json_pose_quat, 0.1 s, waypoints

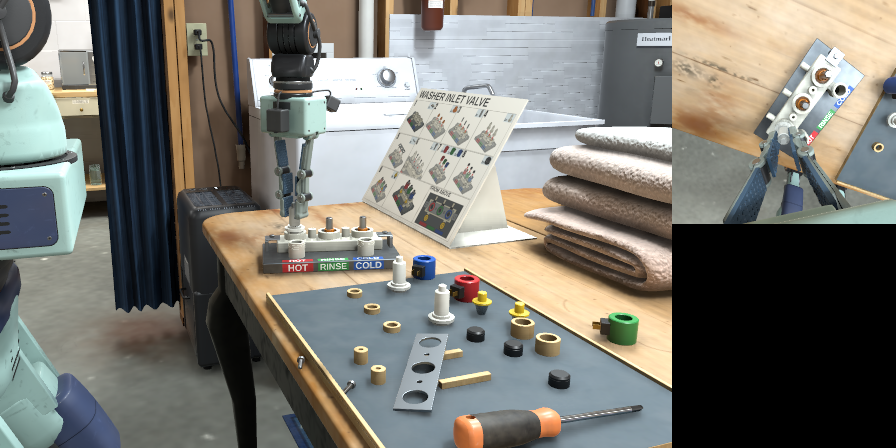R 418 316 858, -1 1 -100, 63 -78 -1, 18. Camera 160 -765 1112, 28 93 -25, 96 -29 0
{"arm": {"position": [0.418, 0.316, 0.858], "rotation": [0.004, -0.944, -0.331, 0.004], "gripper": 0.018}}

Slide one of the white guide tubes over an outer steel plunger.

{"arm": {"position": [0.418, 0.315, 0.856], "rotation": [0.006, -0.943, -0.333, 0.002], "gripper": 0.015}}
